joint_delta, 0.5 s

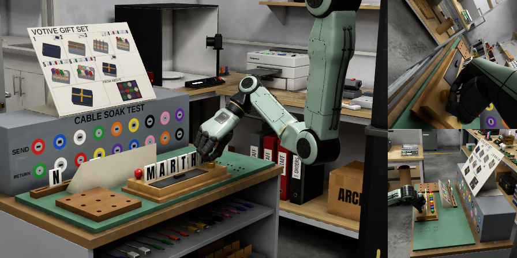R joints 29 -2 117 46 -105 -99, 467 -50 75, 34 -1 -94, 17 98 5, 0, tips 22 46 129, 25 63 131, 8 52 89, -14 48 79. Torso joints 727. Base. Camera -462 1568 627, 51 -83 -24, -85 -52 1

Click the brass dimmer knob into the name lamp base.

R500497471494522477501t500503498i500497498m500500495r500501495 B500500500
